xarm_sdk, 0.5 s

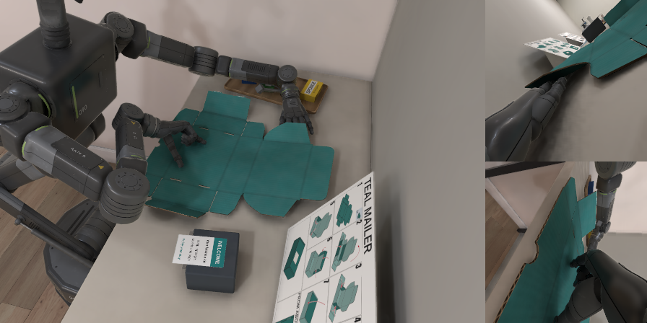R 368 69 808, 71 -14 -69, 21 98 2, 74, tips 9 -14 122, 12 105 124, 6 44 75, -10 40 66, -22 39 59. L 632 291 763, 27 -41 -87, -33 81 -48, 27, tips 55 -104 74, 26 -142 99, 4 -150 106, -18 -145 98, -40 -123 85. Base. Camera 775 -734 1674, -20 67 -71, 94 33 4
right.set_servo_cartesian([367.7, 68.9, 807.6, 178.1, 46.1, 166.2])
right.set_gripper_position(651)
right.move_thumb(9.0, -14.2, 121.6)
right.move_index(12.0, 104.8, 123.5)
right.move_middle(6.0, 43.7, 74.6)
right.move_ring(-10.0, 40.4, 66.2)
right.move_little(-21.5, 39.4, 59.4)
left.set_servo_cartesian([631.7, 291.2, 762.8, -151.1, 5.2, -155.3])
left.set_gripper_position(241)
left.move_thumb(55.0, -103.8, 74.4)
left.move_index(26.1, -142.0, 98.6)
left.move_middle(4.4, -150.1, 106.3)
left.move_ring(-18.1, -144.7, 97.7)
left.move_little(-40.0, -123.1, 84.9)
base.move(0.0, 0.0, 0.0)

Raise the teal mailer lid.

right.set_servo_cartesian([369.0, 66.2, 793.9, 179.3, 44.9, 167.1])
right.set_gripper_position(519)
right.move_thumb(35.0, -5.8, 123.8)
right.move_index(27.0, 106.2, 123.6)
right.move_middle(6.0, 43.7, 74.7)
right.move_ring(-10.0, 40.5, 65.7)
right.move_little(-21.1, 38.8, 58.8)
left.set_servo_cartesian([646.0, 260.6, 779.0, -147.3, 9.5, -160.4])
left.set_gripper_position(248)
left.move_thumb(55.0, -103.5, 75.2)
left.move_index(27.4, -144.3, 96.1)
left.move_middle(4.4, -153.3, 102.0)
left.move_ring(-18.1, -144.7, 97.8)
left.move_little(-40.3, -122.7, 84.8)
base.move(-0.1, -0.1, 0.0)
